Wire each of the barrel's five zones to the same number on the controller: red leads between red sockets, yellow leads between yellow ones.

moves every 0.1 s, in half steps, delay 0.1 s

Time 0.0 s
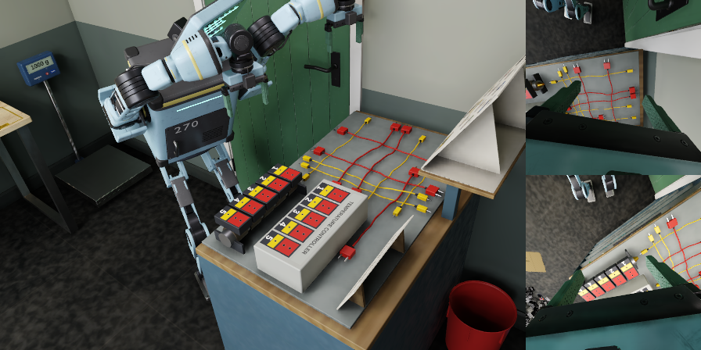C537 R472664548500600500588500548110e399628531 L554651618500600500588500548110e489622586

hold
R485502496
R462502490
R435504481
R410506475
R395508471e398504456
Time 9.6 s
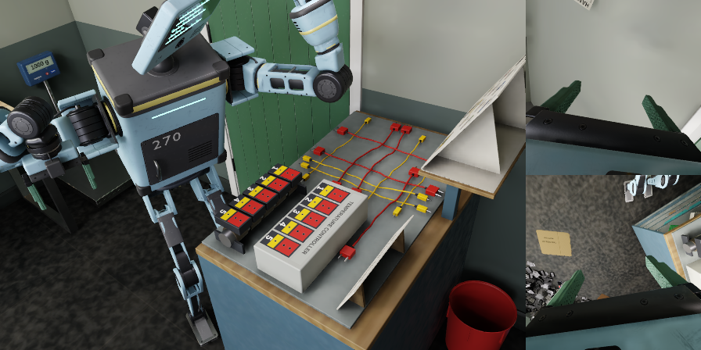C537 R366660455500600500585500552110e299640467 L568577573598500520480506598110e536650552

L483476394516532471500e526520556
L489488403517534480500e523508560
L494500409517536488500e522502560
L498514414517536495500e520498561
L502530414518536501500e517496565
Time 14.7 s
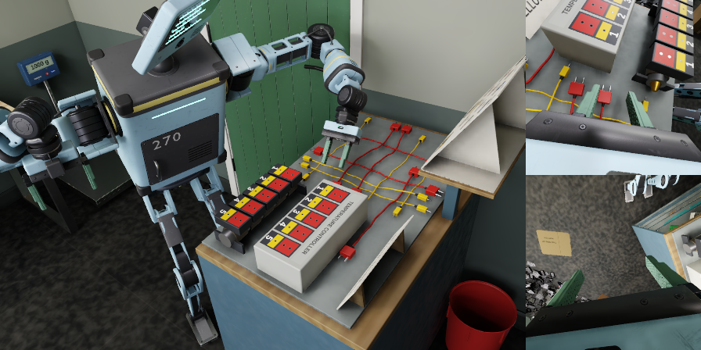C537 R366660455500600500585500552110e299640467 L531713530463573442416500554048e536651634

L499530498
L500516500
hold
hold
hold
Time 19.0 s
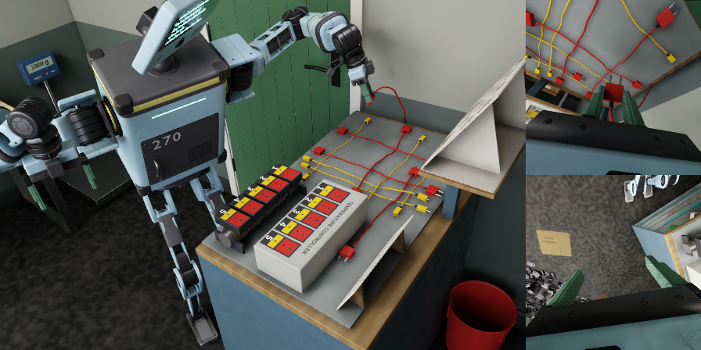C537 R366660455500600500585500552110e299640467 L572680584540591485534501594031e512638659

L528452545482544462500
L517454530480544463500
L497454503476546465500
L474452474473546468500
L448452440473544472500e471560514
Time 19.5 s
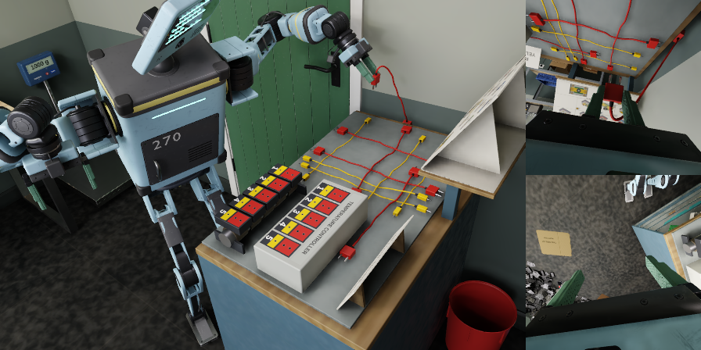C537 R366660455500600500585500552110e299640467 L573667588553566447570501571031e492648671

L426452414473544477500e491560504
L420452406474542481500e504552498
L427454416474540485500
L463452459477534488500
L508452514483524492500
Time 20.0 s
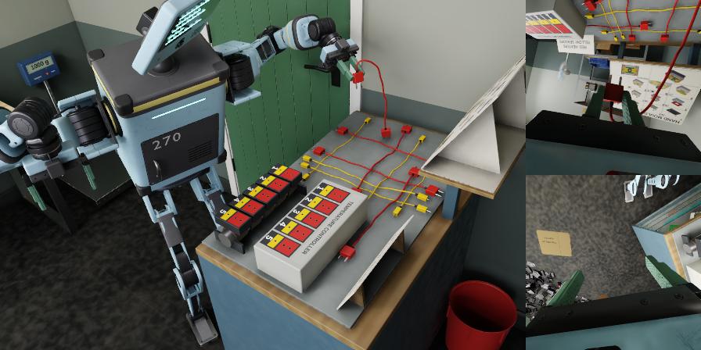C537 R366660455500600501585500552110e299640467 L556653568537541417592500540031e493662670

L558454573490516498500
L589454612496510500500e532524482
L586454604500508500500e543504479
L561456567504506500500e541476484
Re500500500 L505454491507504501500e532466488
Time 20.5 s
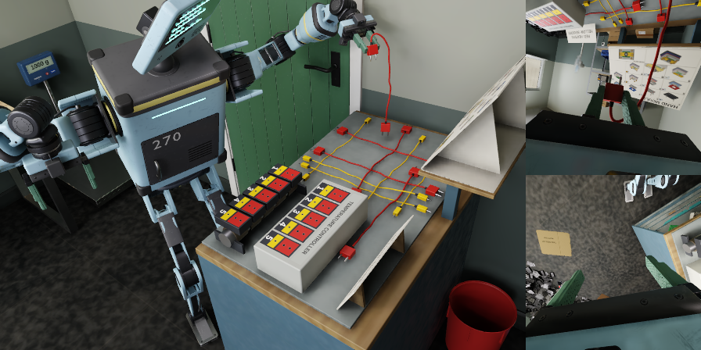C537 R366659455500600500585500552110e299639467 L574641591527537411596500529031e502664666

L450452419509506501500
L412454366510510502500
L399450350508512503500
L426454379510514502500
L470454430510516502500
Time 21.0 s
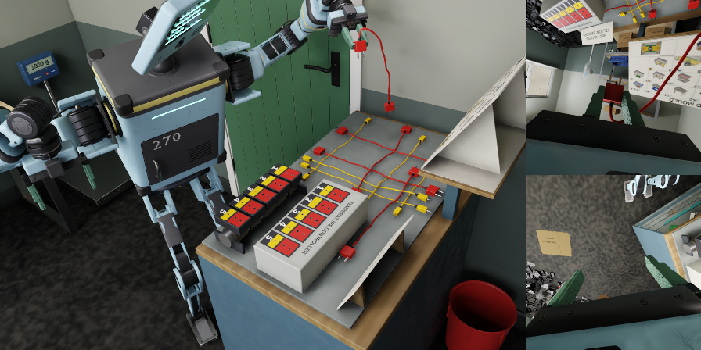C537 R366660455500600500585500552110e299640467 L555629562520545413598500522031e511655661

L519454483512520502500
L553454521512522502500
L561454530512522502500
L554460518513522499500
L531472487514522498500
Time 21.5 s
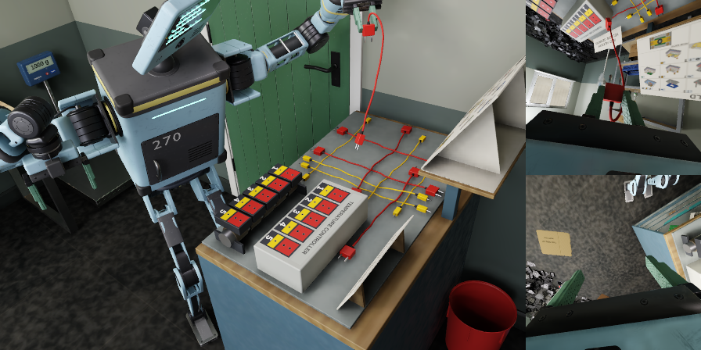C537 R366660455500600500585500552110e299640467 L564616562501554416600500502031e529648644

L506482454514522498500
L484490426513522499500e538482410
L467494408512522497500e526480419
L455498395511522495500
L451498391509522496500
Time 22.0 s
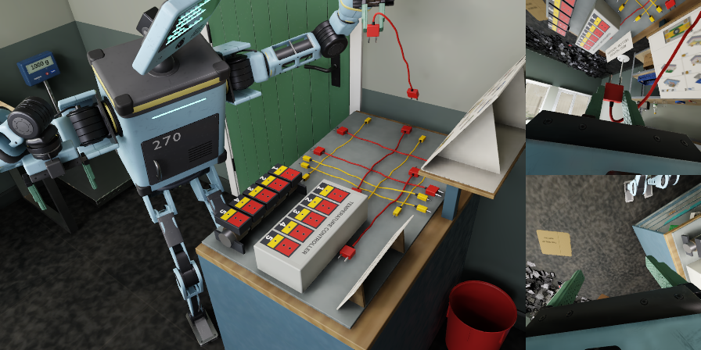C537 R366660455499600500585500552110e299640467 L560612541483565426598500478031e543641614

L452500394508520499500
L456500402506518499500
L460500413504516498500
L463498424503514497500
L471498436504512498500
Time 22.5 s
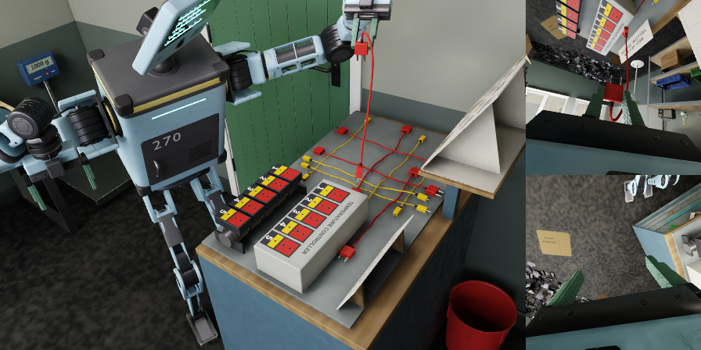C537 R366660455499600500585500552110e299640467 L549612517473570433593500463031e545638595

L475500446502510499500
L481500456500508500500
L486500467500506500500e496492480
L491500480500504500500
L493500490
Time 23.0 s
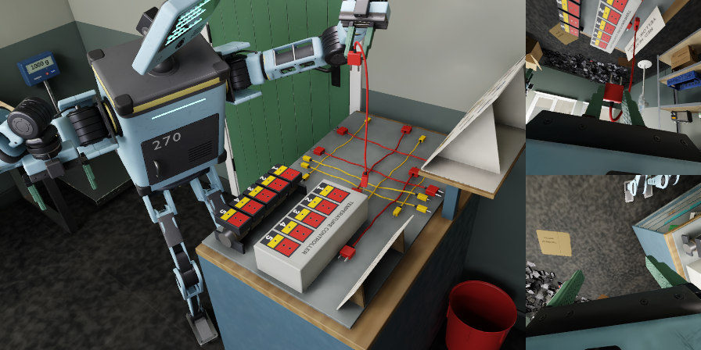C537 R366660455500600500585500552110e299640467 L543612504468571437589500455031e544635583

L498500494498502501500
hold
hold
hold
hold
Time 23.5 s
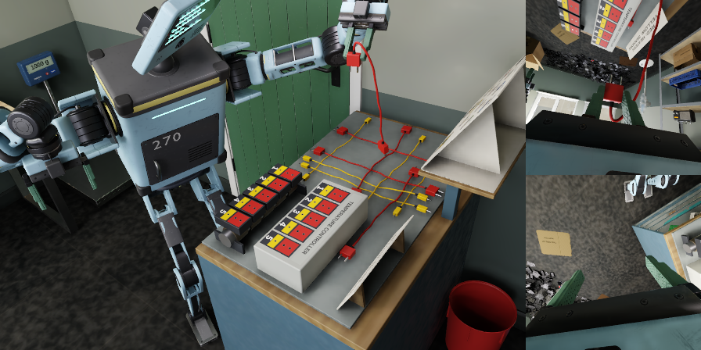C537 R366660455500600500585500552110e299640467 L543612503467570437589500454031e544634582

hold
hold
hold
hold
hold
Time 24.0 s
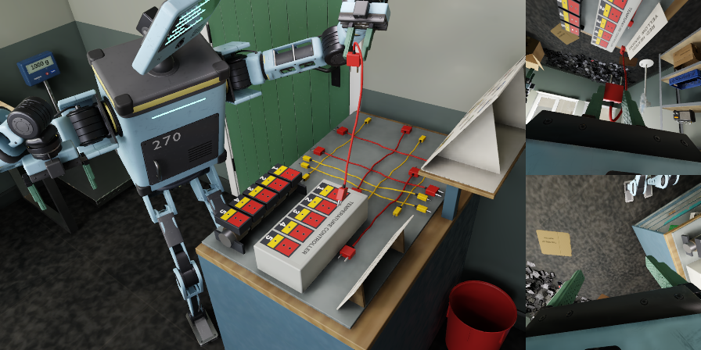C537 R366660455500600500585500552110e299640467 L543612503467570437589500454031e544634582

hold
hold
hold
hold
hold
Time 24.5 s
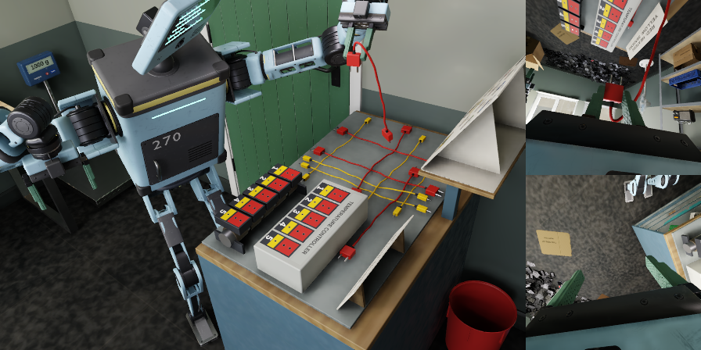C537 R366660455500600500585500552110e299640467 L543612503467570437589500454031e544634582

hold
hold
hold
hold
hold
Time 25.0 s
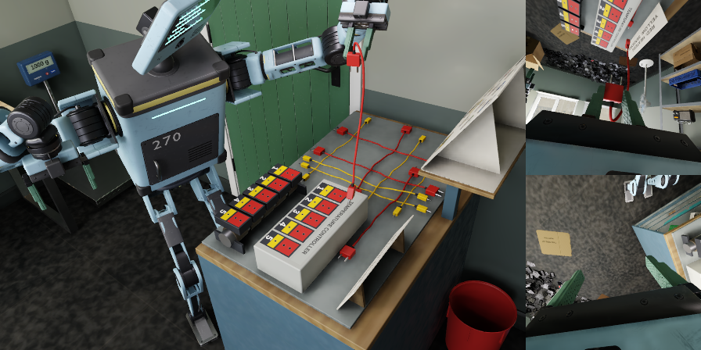C537 R366660455500600500585500552110e299640467 L543612503467570437589500454031e544634582

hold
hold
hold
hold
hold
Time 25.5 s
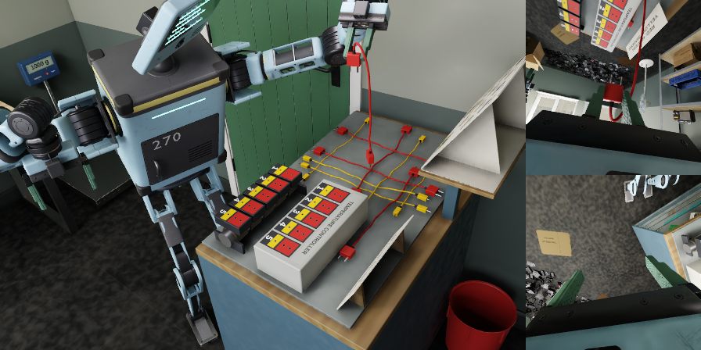C537 R366660455500600500585500552110e299640467 L543612503467570437589500454031e544634582

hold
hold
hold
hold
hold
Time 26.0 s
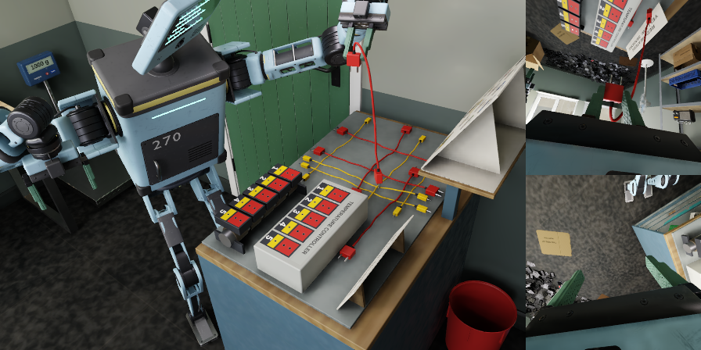C537 R366660455500600500585500552110e299640467 L543612503467570437589500454031e544634582

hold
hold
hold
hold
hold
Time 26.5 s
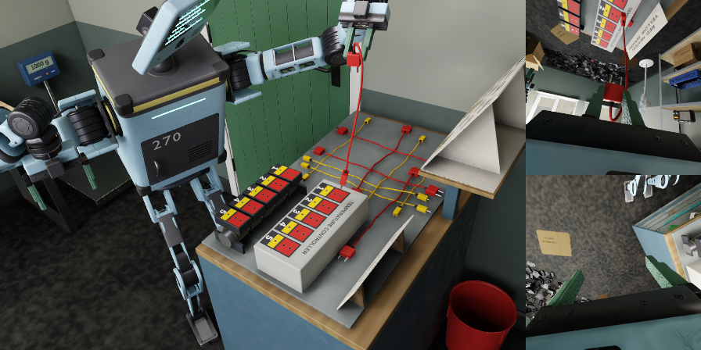C537 R366660455500600500585500552110e299640467 L543612503467570437589500454031e544634582

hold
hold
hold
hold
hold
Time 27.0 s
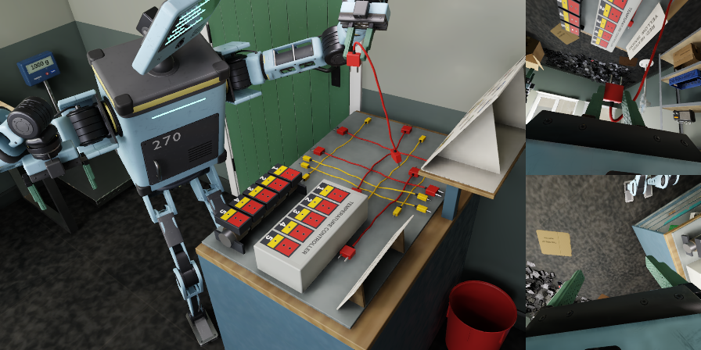C537 R366660455500600500585500552110e299640467 L543612503467570437589500454031e544634582

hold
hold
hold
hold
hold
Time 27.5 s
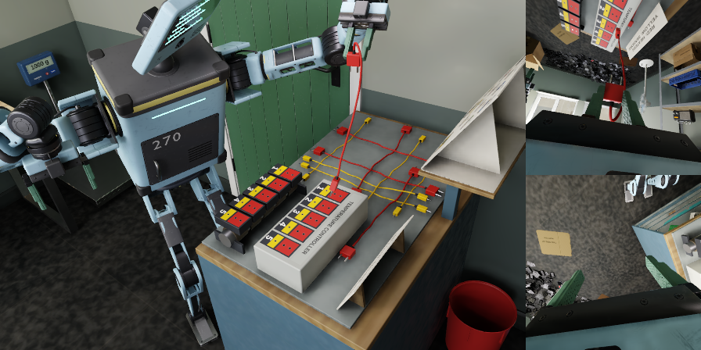C537 R366660455500600500585500552110e299640467 L543612503467570437589500454031e544634582

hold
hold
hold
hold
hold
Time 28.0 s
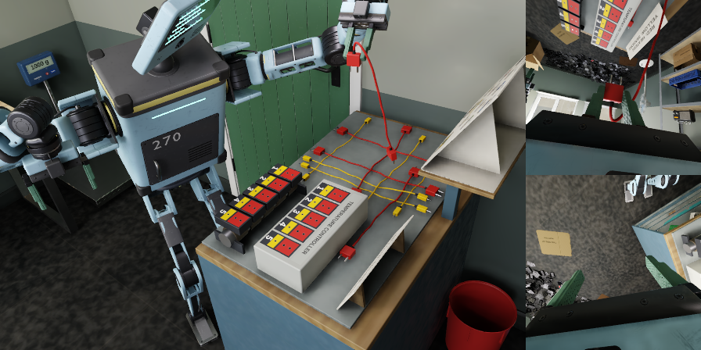C537 R366660455500600500585500552110e299640467 L543612503467570437589500454031e544634582

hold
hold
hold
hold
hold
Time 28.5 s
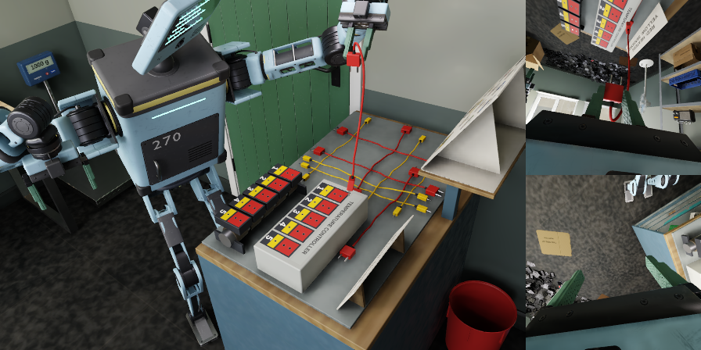C537 R366660455500600500585500552110e299640467 L543612503467570437589500454031e544634582

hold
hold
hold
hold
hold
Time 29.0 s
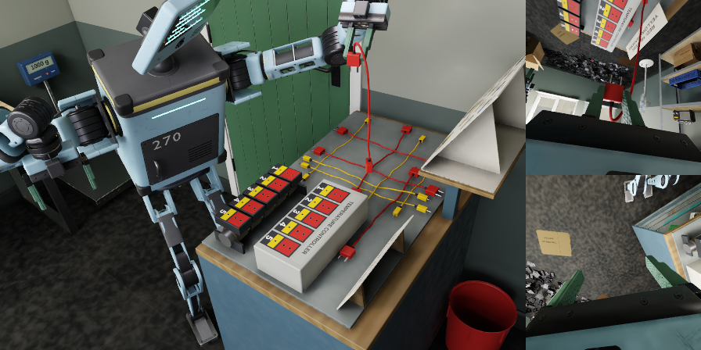C537 R366660455500600500585500552110e299640467 L543612503467570437589500454031e544634582

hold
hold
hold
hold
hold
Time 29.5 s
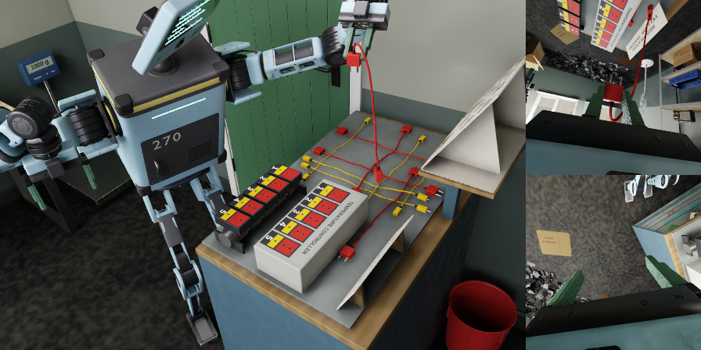C537 R366660455500600500585500552110e299640467 L543612503467570437589500454031e544634582

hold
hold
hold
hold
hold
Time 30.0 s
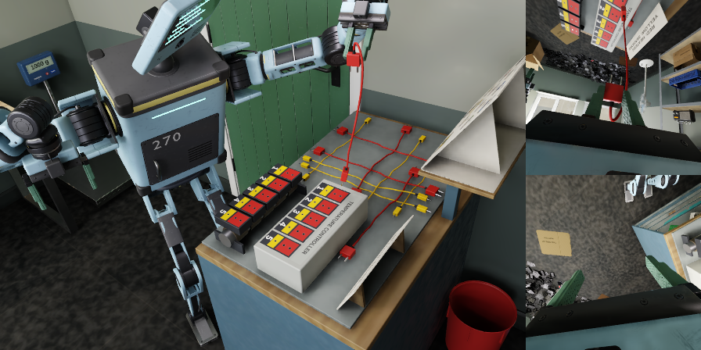C537 R366660455500600500585500552110e299640467 L543612503467570437589500454031e544634582

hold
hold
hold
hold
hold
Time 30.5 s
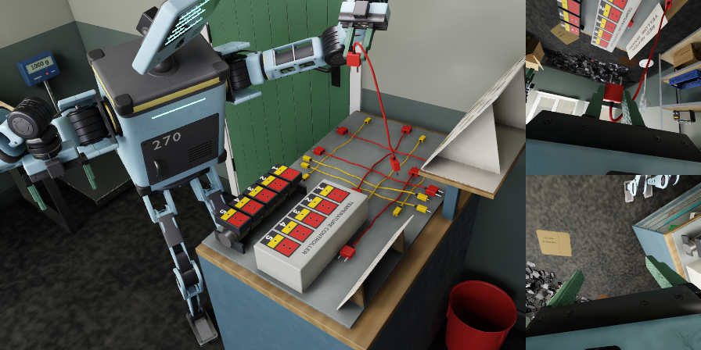C537 R366660455500600500585500552110e299640467 L543612503467570437589500454031e544634582

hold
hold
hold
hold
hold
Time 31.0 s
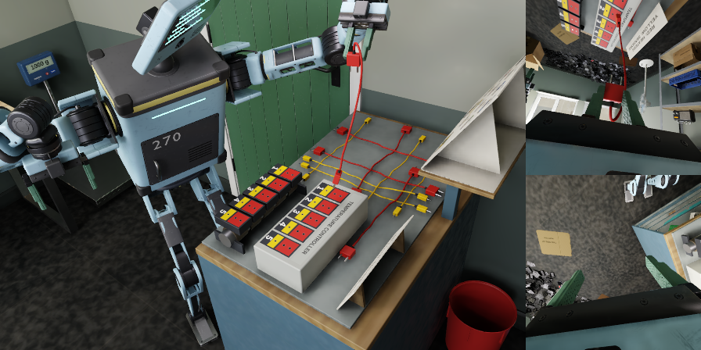C537 R366660455500600500585500552110e299640467 L543612503467570437589500454031e544634582

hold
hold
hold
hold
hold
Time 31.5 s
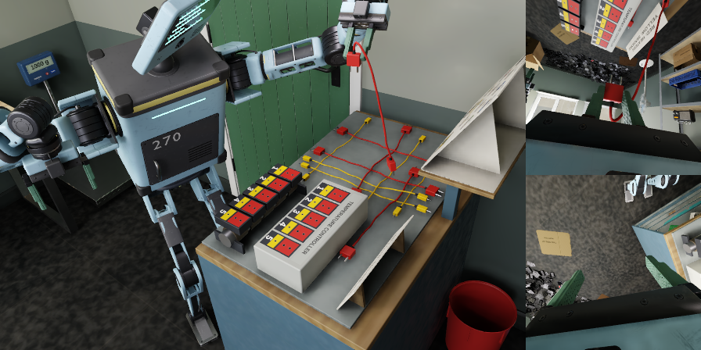C537 R366660455500600500585500552110e299640467 L543612503467570437589500454031e544634582

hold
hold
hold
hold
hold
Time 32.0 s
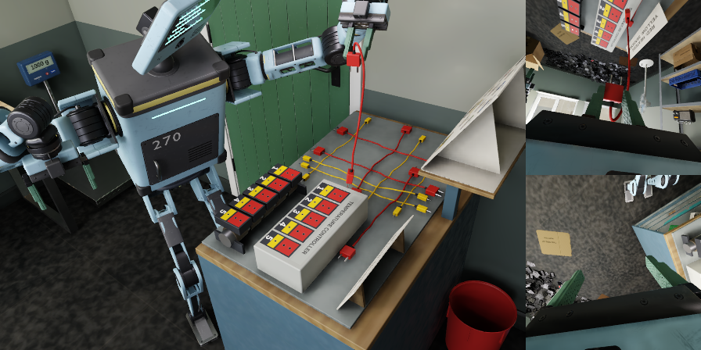C537 R366660455500600500585500552110e299640467 L543612503467570437589500454031e544634582

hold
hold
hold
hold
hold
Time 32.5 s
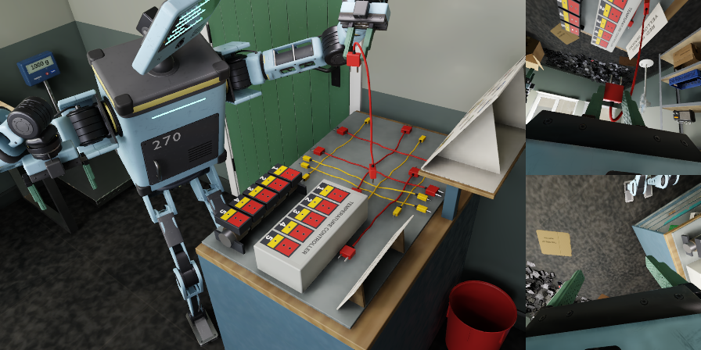C537 R366660455500600500585500552110e299640467 L543612503467570437589500454031e544634582

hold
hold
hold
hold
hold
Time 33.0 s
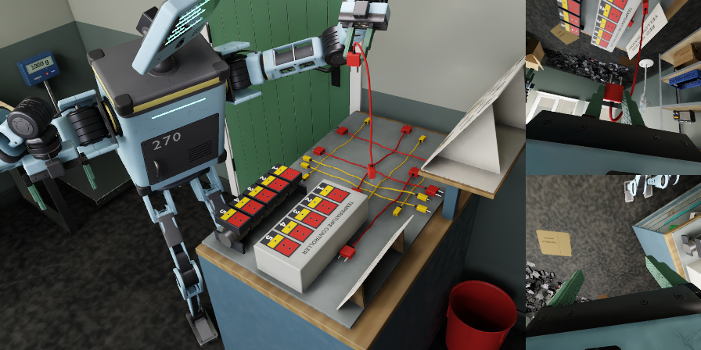C537 R366660455500600500585500552110e299640467 L543612503467570437589500454031e544634582

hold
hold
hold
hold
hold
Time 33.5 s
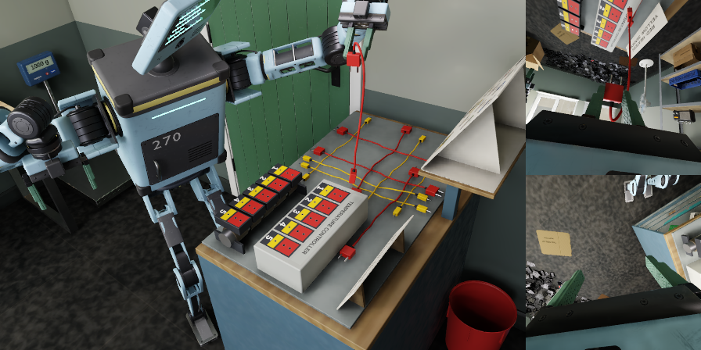C537 R366660455500600500585500552110e299640467 L543612503467570437589500454031e544634582

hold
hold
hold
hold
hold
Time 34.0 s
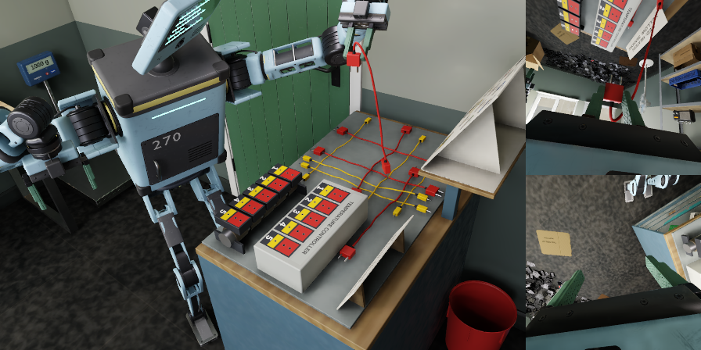C537 R366660455500600500585500552110e299640467 L543612503467570437589500454031e544634582

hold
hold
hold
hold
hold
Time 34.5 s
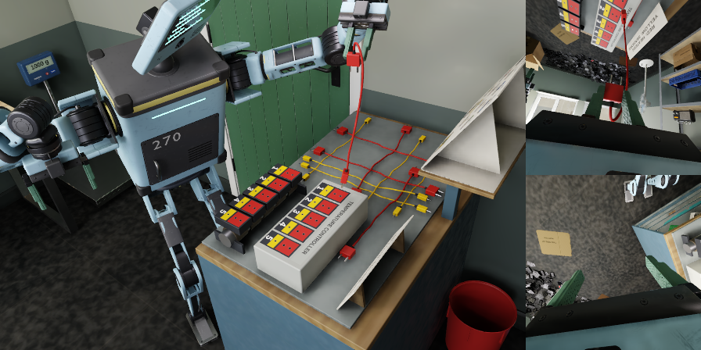C537 R366660455500600500585500552110e299640467 L543612503467570437589500454031e544634582

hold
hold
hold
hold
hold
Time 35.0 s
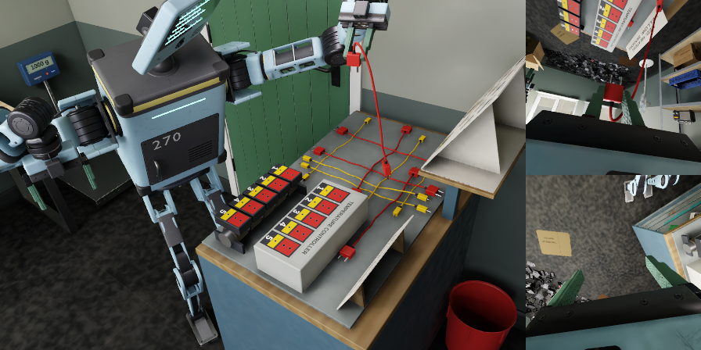C537 R366660455500600500585500552110e299640467 L543612503467570437589500454031e544634582

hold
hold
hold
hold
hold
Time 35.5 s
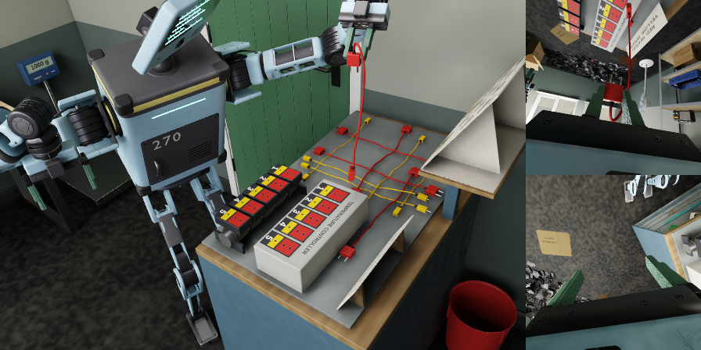C537 R366660455500600500585500552110e299640467 L543612503467570437589500454031e544634582

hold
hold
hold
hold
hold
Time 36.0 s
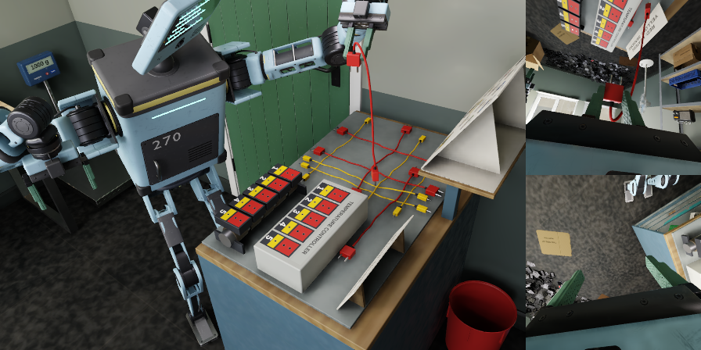C537 R366660455500600500585500552110e299640467 L543612503467570437589500454031e544634582

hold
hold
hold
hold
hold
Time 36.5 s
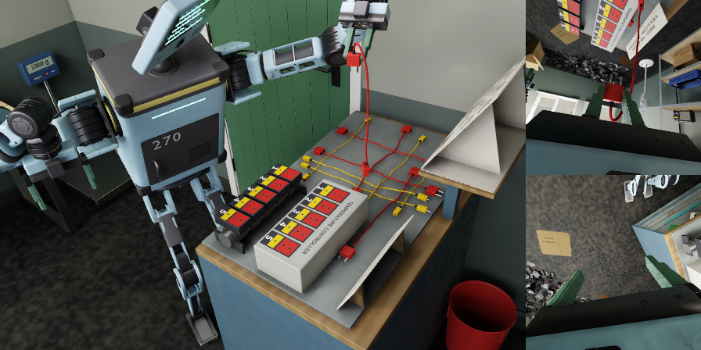C537 R366660455500600500585500552110e299640467 L543612503467570437589500454031e544634582

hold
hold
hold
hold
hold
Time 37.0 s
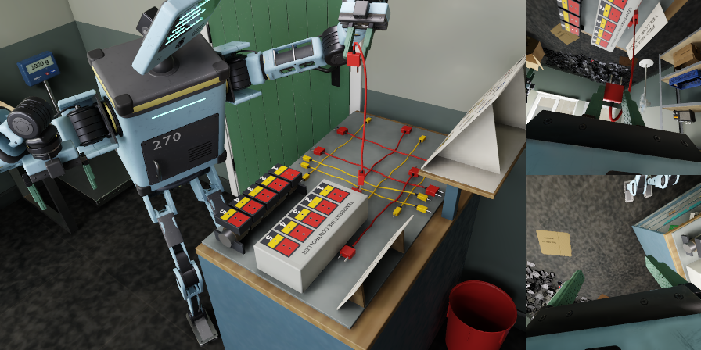C537 R366660455500600500585500552110e299640467 L543612503467570437589500454031e544634582

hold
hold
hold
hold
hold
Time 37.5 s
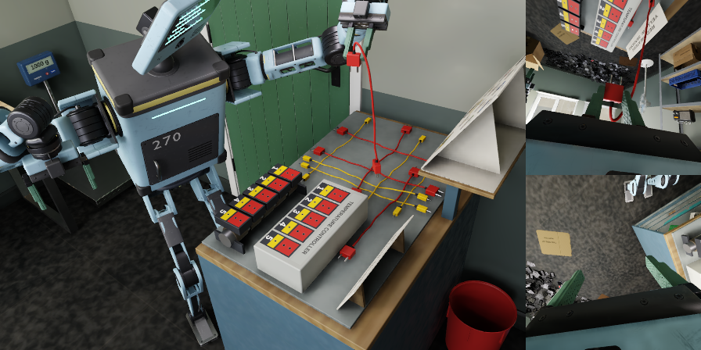C537 R366660455500600500585500552110e299640467 L543612503467570437589500454031e544634582

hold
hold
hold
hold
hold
